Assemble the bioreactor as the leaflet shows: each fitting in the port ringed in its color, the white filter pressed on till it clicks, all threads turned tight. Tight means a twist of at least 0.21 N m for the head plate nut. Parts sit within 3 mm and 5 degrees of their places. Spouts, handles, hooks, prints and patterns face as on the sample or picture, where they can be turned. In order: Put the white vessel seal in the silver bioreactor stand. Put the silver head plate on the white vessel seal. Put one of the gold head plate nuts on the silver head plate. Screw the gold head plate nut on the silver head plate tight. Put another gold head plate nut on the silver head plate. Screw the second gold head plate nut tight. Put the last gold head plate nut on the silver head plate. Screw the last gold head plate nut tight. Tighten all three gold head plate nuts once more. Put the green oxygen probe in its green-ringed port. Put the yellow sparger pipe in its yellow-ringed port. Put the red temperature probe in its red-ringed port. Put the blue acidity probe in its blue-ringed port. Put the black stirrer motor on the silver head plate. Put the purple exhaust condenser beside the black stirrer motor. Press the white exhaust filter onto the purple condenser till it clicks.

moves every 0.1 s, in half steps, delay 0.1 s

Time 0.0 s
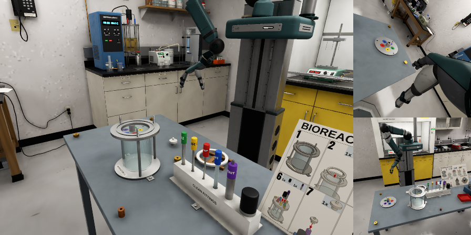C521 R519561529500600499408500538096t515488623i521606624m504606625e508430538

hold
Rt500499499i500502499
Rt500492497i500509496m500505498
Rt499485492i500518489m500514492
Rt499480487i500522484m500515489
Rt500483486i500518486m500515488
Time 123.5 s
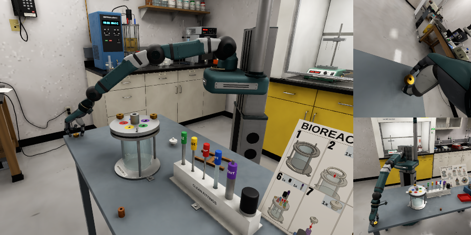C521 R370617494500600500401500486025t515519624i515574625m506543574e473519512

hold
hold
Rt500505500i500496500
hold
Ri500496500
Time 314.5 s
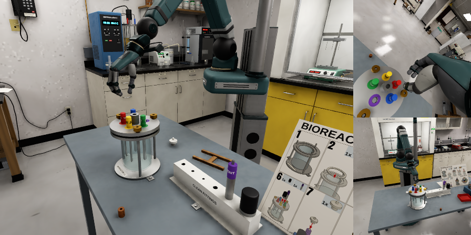C521 R453544431500600500424500435024t515527624i524566625m506567625e525437497

R509462493500498500500t500484500i500516500m500516500
R537468473502490500500
R564488451502482498500t500493500
R579508438502480498500
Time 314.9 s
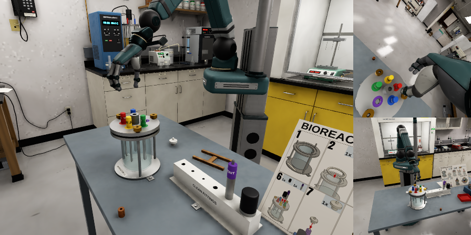C521 R459539427500600500427500431054t515513624i524581625m506582625e528435499

R584518433502478498500
R586522433502478498500
R588524432502478498500
R588524432502478498500
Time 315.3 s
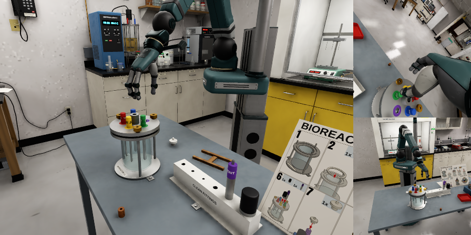C521 R476543413501600502439503420056t515511624i524582625m506583625e532435494

R588524432502478498500
R588524432502478498500
R588524432502478498500
R588524432504480498500
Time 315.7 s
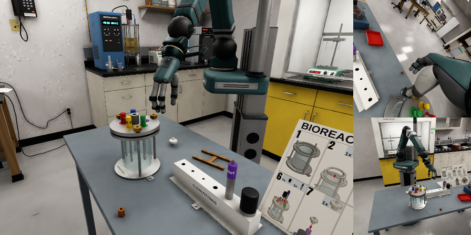C521 R495548399502600505454505411056t515511624i524582625m506583625e535438486

R588524432504480498500
R588524432502480498500
R588524434502480498500
R588524434502480500500
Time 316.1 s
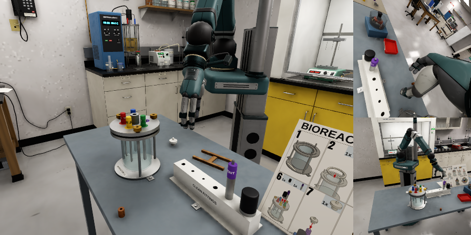C521 R513553384502600508468508406056t515511624i524582625m506583625e539443476

R588526434502482500500
R587532437502484498500
R585538437502484500500
R579548442502484500500
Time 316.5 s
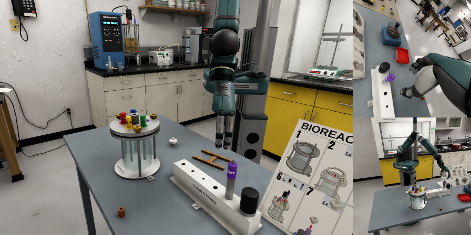C521 R532560370502599511482511402056t515511624i524582625m506583625e544451465

R572560447500486500500
R557572456500490500500
R543578470500494500500
R524566485
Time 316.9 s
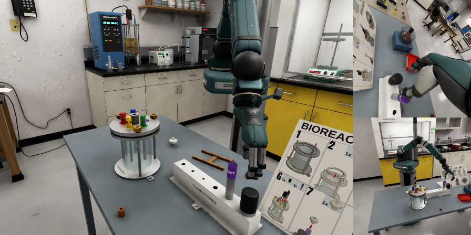C521 R545574360501599513491513401056t515511624i524582625m506583625e550464454

R509548495498498500500
R504524499
hold
hold
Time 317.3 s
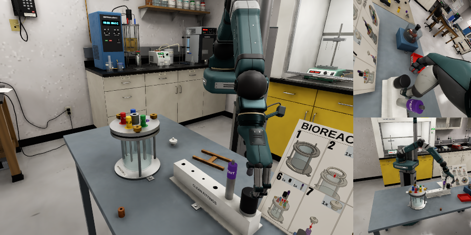C521 R548583358501599512493512401056t515511624i524582625m506583625e551471449

hold
hold
R498512498
R496524499500502500500
R496532499
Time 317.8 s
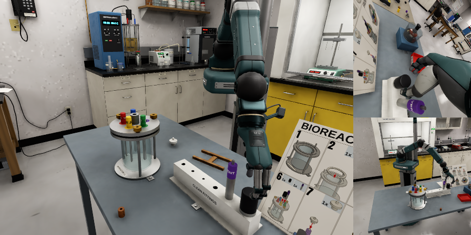C521 R547585358501599512492512401056t515511624i524582625m506583625e550473448

R498534498
R500530500
R500522502
R500512500
